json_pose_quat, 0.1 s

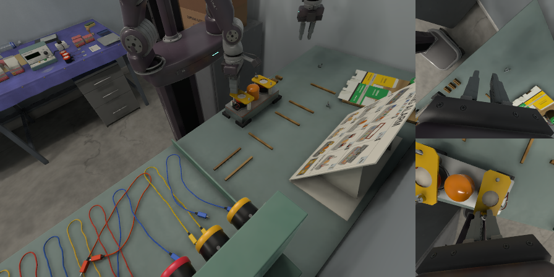R 308 29 113, 0 -1 -100, 47 -88 1, 12. L 309 492 150, 0 0 -100, 77 64 0, 27. Base. Camera 807 -448 618, -56 34 -75, 64 76 -13
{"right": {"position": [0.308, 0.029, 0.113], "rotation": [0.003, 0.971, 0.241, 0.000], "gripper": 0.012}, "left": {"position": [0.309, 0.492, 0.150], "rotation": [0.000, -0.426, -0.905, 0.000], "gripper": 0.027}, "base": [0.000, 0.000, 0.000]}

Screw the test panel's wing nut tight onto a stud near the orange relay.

{"right": {"position": [0.307, 0.029, 0.112], "rotation": [-0.003, 0.990, 0.142, 0.001], "gripper": 0.000}}
